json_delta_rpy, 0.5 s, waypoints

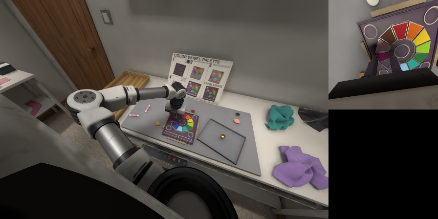R 636 169 803, 0 0 -100, 11 -99 0, 32. Base. Camera 239 36 1361, 59 30 -75, 46 -89 0

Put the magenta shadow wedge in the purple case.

{"arm": {"position": {"x": -0.2, "y": -0.1, "z": 4.9}, "rotation": {"roll": -0.3, "pitch": 0.0, "yaw": 0.1}, "grip": 0.25}, "base": {"forward": -0.3, "left": 0.3, "turn_left": 0.0}}
